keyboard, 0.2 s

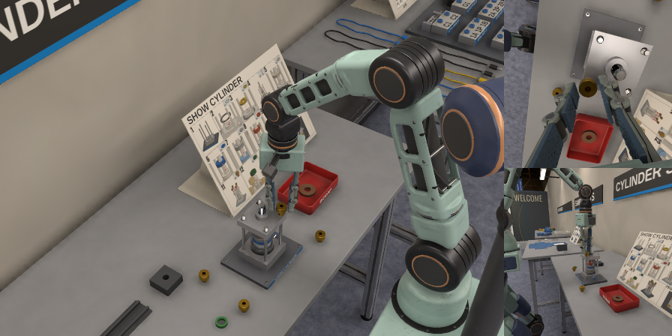R 60 1105 1092, 1 100 0, -100 1 10, 31. Camera 1289, -1 67 74, 100 1 0

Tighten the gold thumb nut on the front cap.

-
